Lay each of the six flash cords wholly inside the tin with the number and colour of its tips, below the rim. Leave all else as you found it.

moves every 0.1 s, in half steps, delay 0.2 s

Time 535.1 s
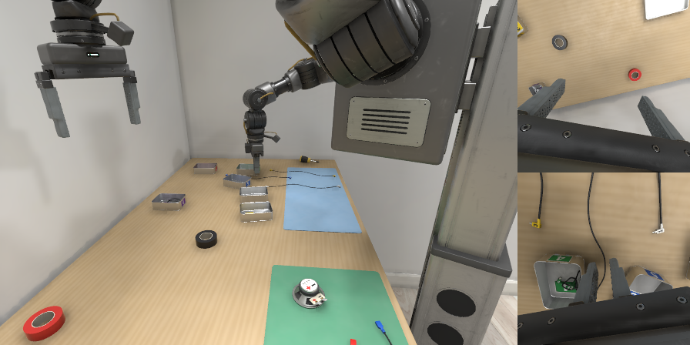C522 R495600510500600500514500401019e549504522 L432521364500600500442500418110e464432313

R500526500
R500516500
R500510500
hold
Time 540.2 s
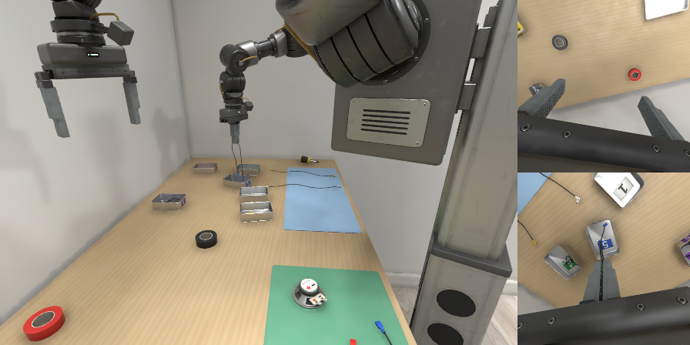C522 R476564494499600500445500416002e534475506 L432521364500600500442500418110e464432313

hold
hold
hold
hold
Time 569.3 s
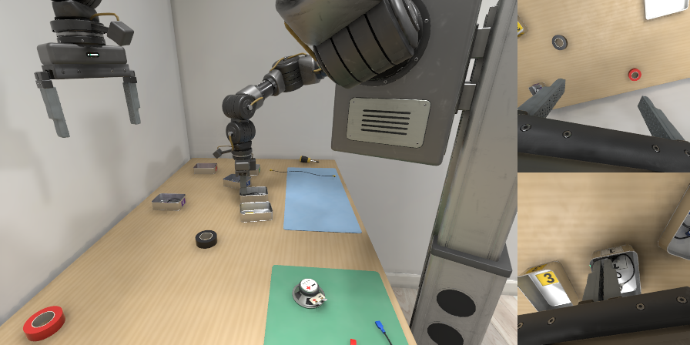C522 R485600460500600500494500600003e526503495 L432521363500600500442500418110e464432313

R499510498
R500510500
R500510500
R500510500
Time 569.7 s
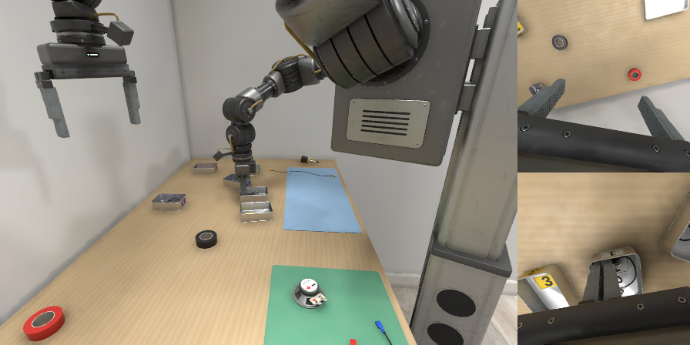C522 R484602460500600499494501600003e526504494 L432521363500600500442500418110e465432313

R500512500
R500508500
hold
R500500500
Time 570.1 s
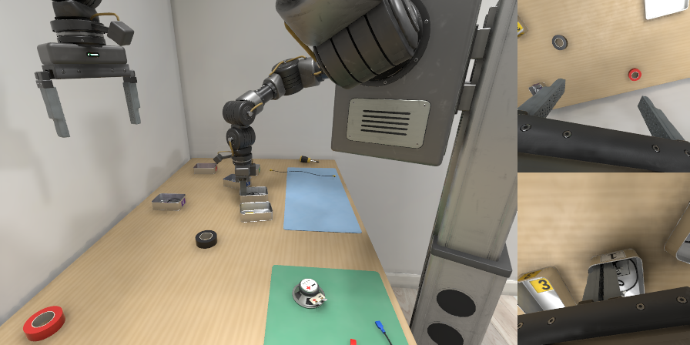C522 R484605460500600500494500600003e526506493 L432521364500600500442500418110e465432313

hold
hold
R503486501501512502500
R505468502503528501500
R510450503502550499500
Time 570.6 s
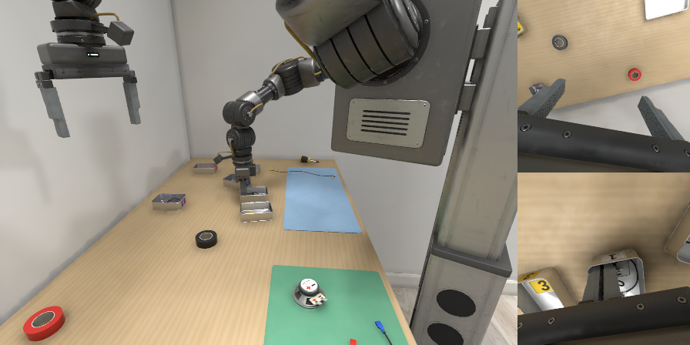C522 R485605460500600500495500600003e526506493 L432521364500600500442500418110e465432313

R517438500500572500500e512474526
R530440500498592501500e511458528
R538446499498600501500e510446526
R540454498499596498500e506442517
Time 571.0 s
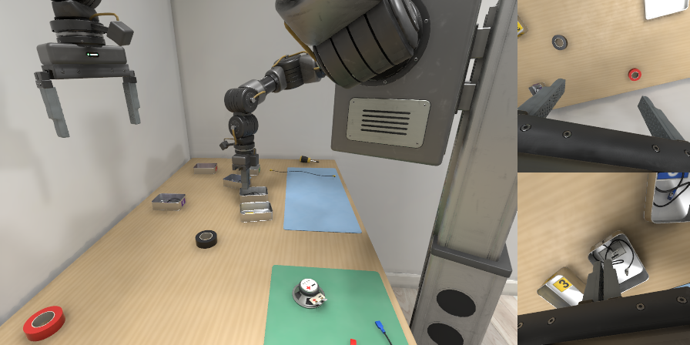C522 R487593460499600500538500592003e528502497 L432521363500600500442500418110e464432313

R535462497499582498500e508464516
R523478498499552498500e506482511
R511492500499524498500e501488504
Re497490499
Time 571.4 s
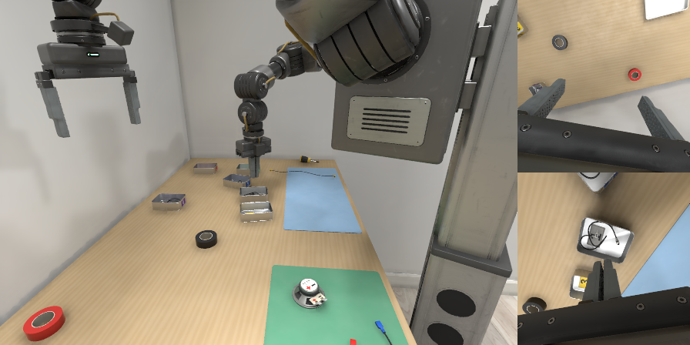C522 R495584460499600500586501550003e530491502 L432522363500600500442500418110e464432313

hold
R499500498500500500500
hold
hold
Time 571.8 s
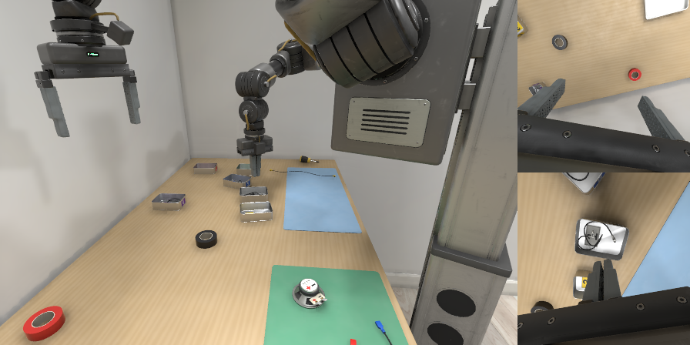C522 R496584460500600500589500545003e530489503 L432521364500600500442500418110e464432313

R511500511500496500516
R521502526500492500500
R535506549500486500500
R551510567500480500500
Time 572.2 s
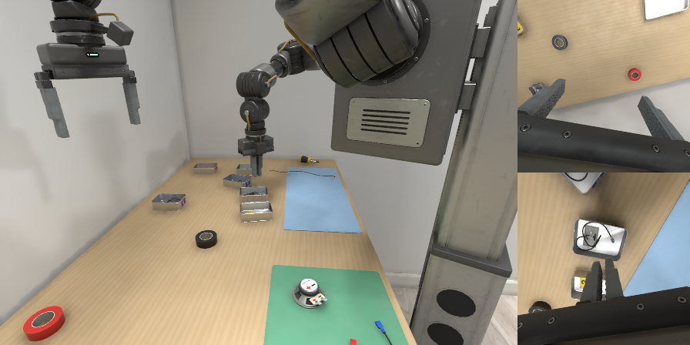C522 R497584461500600500588500547014e531489503 L432521363500600500442500418110e464432313

R562512579500476500500
R566512586500474500500e570492574
R570510589500472500500
R570510589499472498500
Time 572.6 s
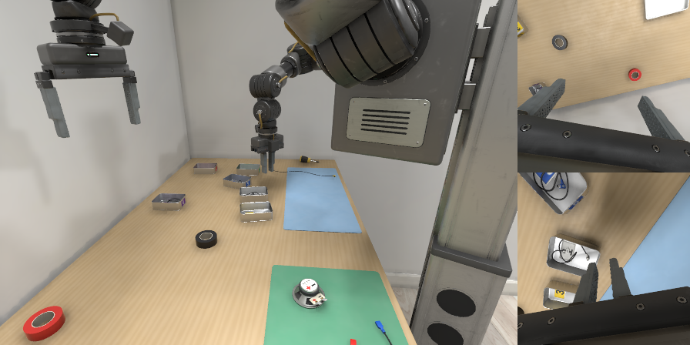C522 R508586476500600500580500560019e541490516 L432521364500600500442500418110e464432313

R568512590499472498500
R567512588500472500500
R568512590500472500500e593496549
R567512588500474500500e593490542
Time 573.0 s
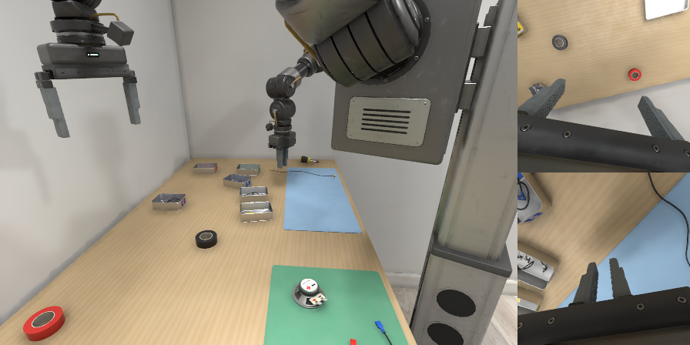C522 R523589496500600500566500575019e559489530 L432521363500600500442500418110e464432313

R567512588500474500500
R566514584500474500500
R558522574500476500500
R545532558502482499500e561530514 Le499500498
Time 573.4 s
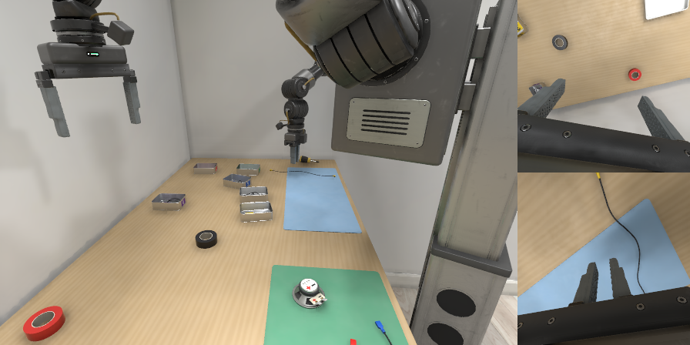C522 R537591515500600500549501587019e579488540 L432521364500600500442500418110e464432313

R526534535502490499500e534532506
R513528517500496500500e513524501
R501516504500498500500
hold
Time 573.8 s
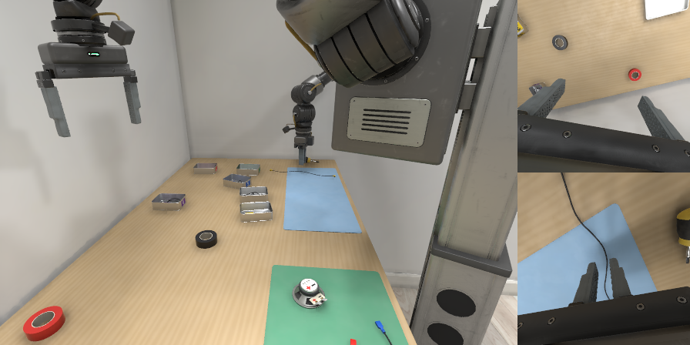C522 R545598525500600500539500592019e592493543 L433521364500600500442500418110e464432312

hold
hold
R501514502
R501530502
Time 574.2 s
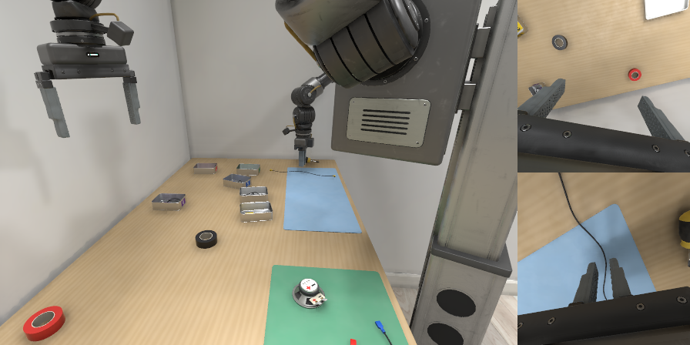C522 R545599526500600500538500592019e592494543 L432521363500600500442500418110e464432313

R500532500502498499500
R500526500
R500518500
R500510500
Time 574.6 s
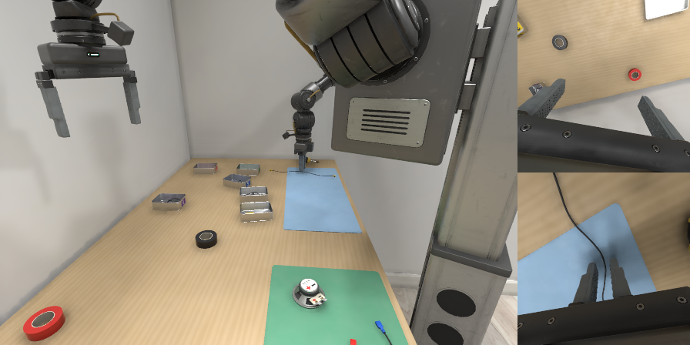C522 R545605526500600500538500593019e591497542 L432521364500600500442500418110e464432313

R500504500
hold
hold
R500500500500500500497
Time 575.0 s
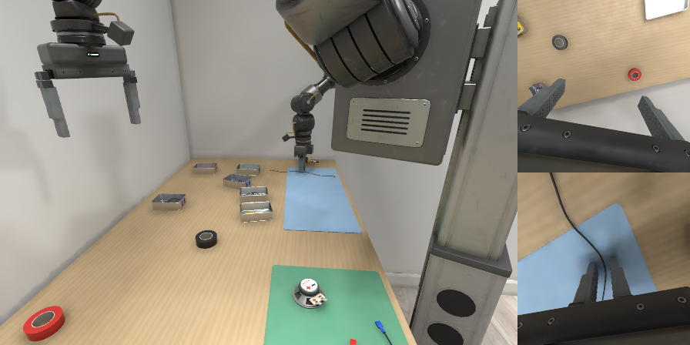C522 R545607526500600500538499593019e590499542 L432521364500600500442500418110e464432313

hold
hold
R500500500500500500497
hold
R500500500500500500497
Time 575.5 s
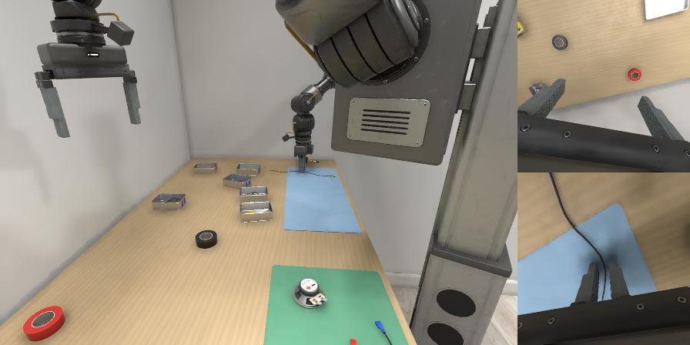C522 R545607526500600500538499593016e590499542 L432521364500600500442500418110e464432313

hold
R500498500500500500497
hold
R500500500501500502497
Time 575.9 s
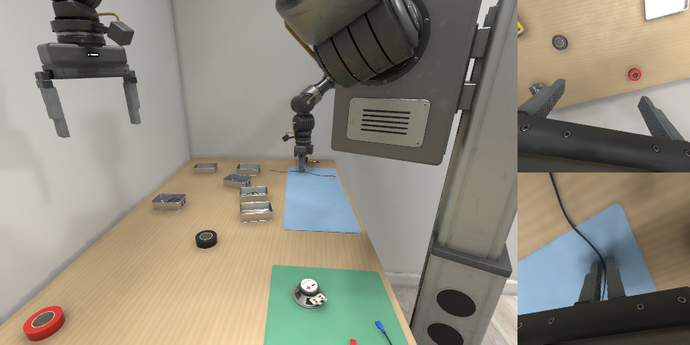C522 R545607526500600500538499593010e590499542 L432521364500600500442500418110e464432313

hold
hold
hold
R501494497
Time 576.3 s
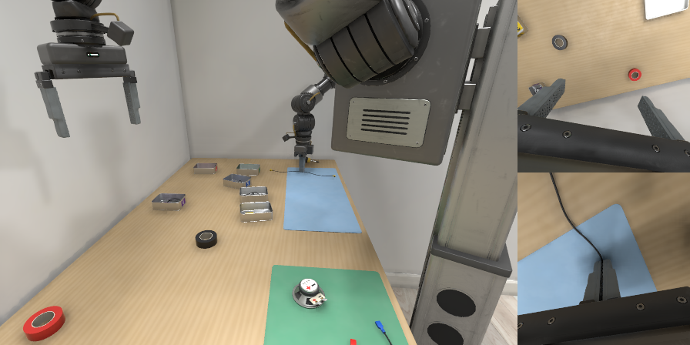C522 R545607526500600501538499593002e591499542 L432521364500600500442500418110e464432313

R499484498498500501508
R497468497
R498456494
R497442493499502498500
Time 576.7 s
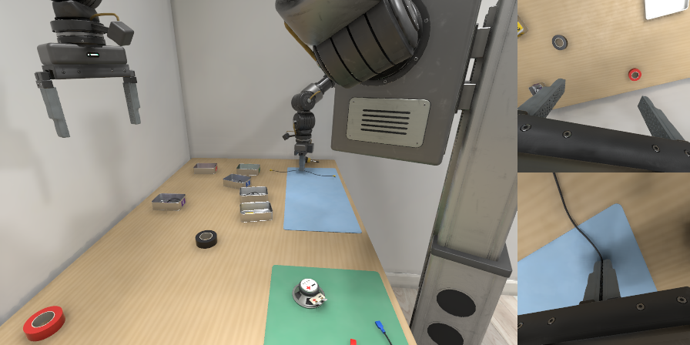C522 R545604526499600500538500593002e591498542 L432521364500600500442500418110e464432313

R495428491499506498500
R494422489500514500500e503450501 Le500500500
R494420489500520500500
R493422488499528498500
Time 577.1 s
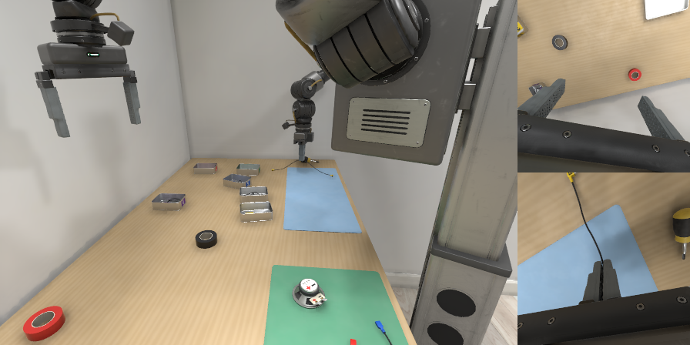C522 R544591524499600500541500591002e593491543 L432521364500600500442500418110e464432313

R493428486499534498500
R489436483499542498500
R486446475499548498500
R480456463499552498500e471468492
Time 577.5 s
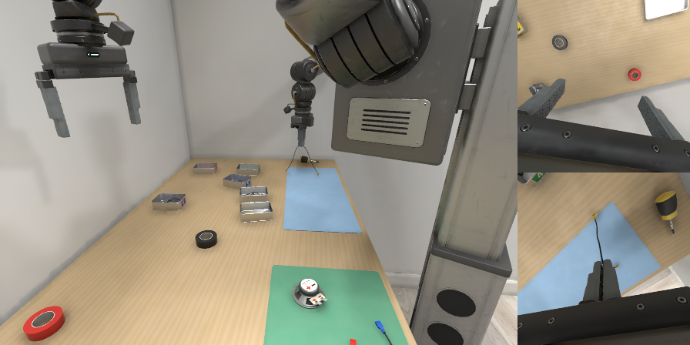C522 R543574521499600500561500580002e594481543 L432521364500600500442500418110e464432313

R473466450499558498500e454456485
R463476435500562500500e437462479
R456484422500564500500e424478475
R452492411500568500500e412490469
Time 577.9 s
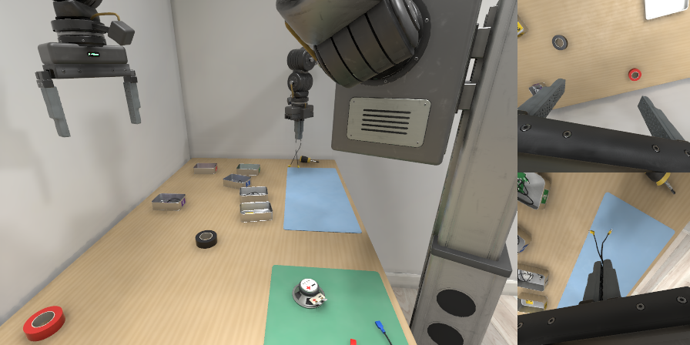C522 R538565512500600500587500549002e588473541 L433521364500600500442500418110e464432313

R449496404498570501500e404498459
R448500402498570501500e403500453
R446500401497570499500
R446498401499570498500
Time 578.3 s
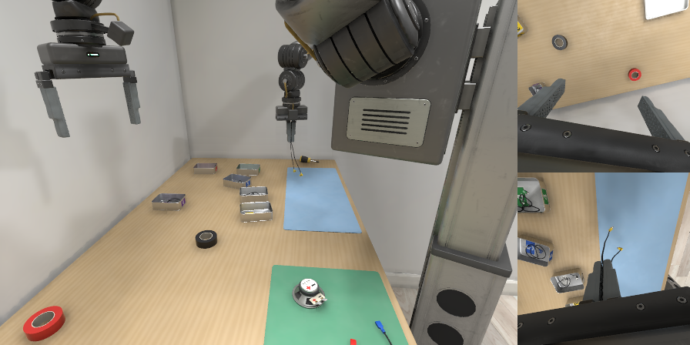C522 R529564495500600500600500506002e569470534 L432521364500600500442500418110e464432313

R446498403500570500500e408500430
R448500400500570500500e412484420
R446500401498572501500e422482416
R446498403500572500500e429496418
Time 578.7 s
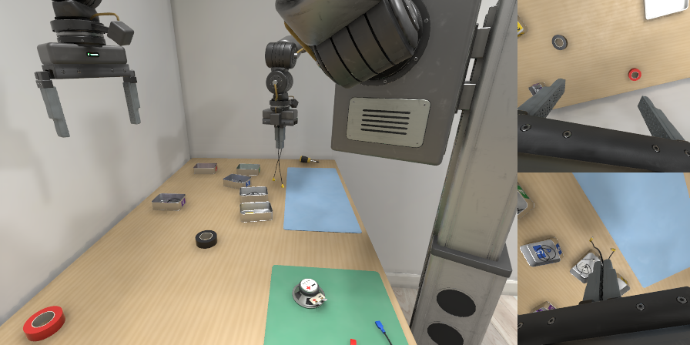C522 R517564474501600500590499455002e548470520 L432521364500600500442500418110e464432313

R448498402500570500500
R450500407500566500500
R455500419501560502500
R463500430501550502500
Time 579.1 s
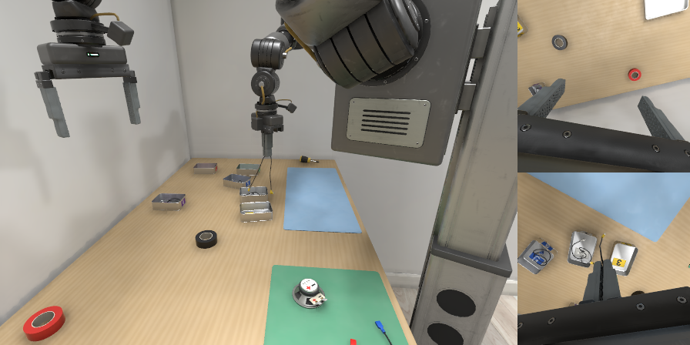C522 R506563452501600500554499416002e532469501 L432521363500600500442500418110e464432313

R471500445498538501500
R480498463498528501500
R487498477500518500500
R495500487501508502500
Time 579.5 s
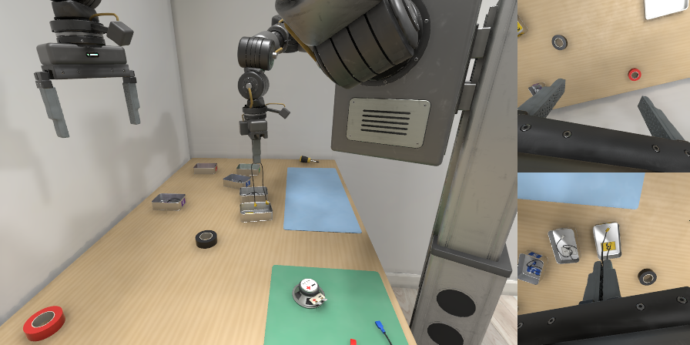C522 R497564435501600500517499401002e523473487 L432521363500600500442500418110e464432313

hold
hold
hold
hold
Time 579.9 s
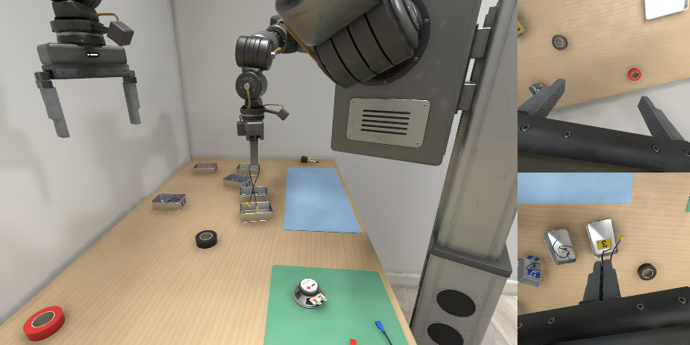C522 R496563433500600500511500401002e522473484 L432521363500600500442500418110e464432313

hold
R499500503
hold
hold
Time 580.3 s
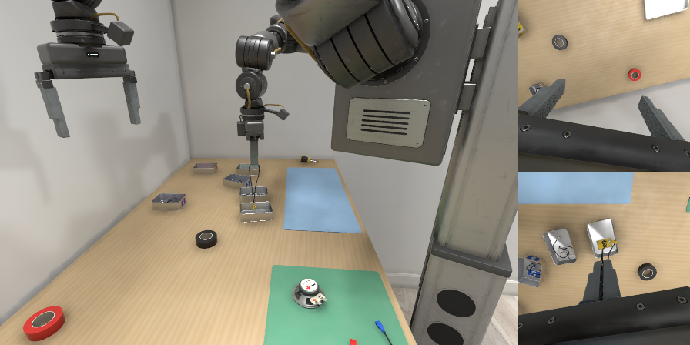C522 R496564433500600500511500401002e522473484 L432521364500600500442500418110e464432313

hold
hold
hold
hold
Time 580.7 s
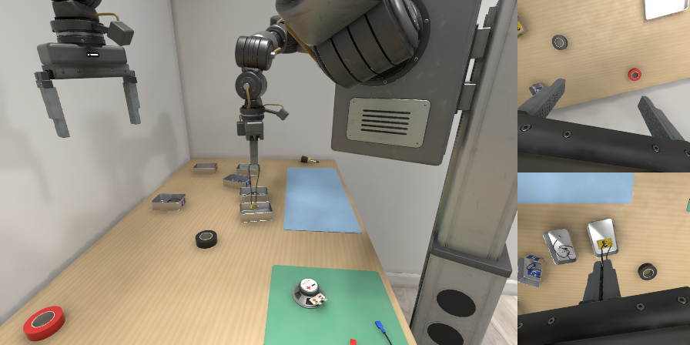C522 R495564433500600500511500401002e522473484 L432521364500600500442500418110e464432313

hold
hold
hold
hold
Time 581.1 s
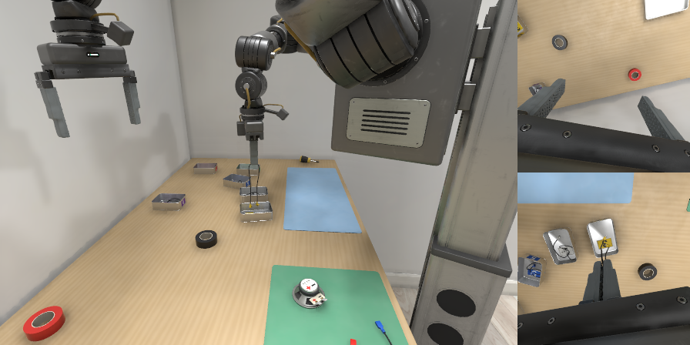C522 R495564433500600500511500401002e522473484 L432521364500600500442500418110e464432313

hold
hold
hold
hold
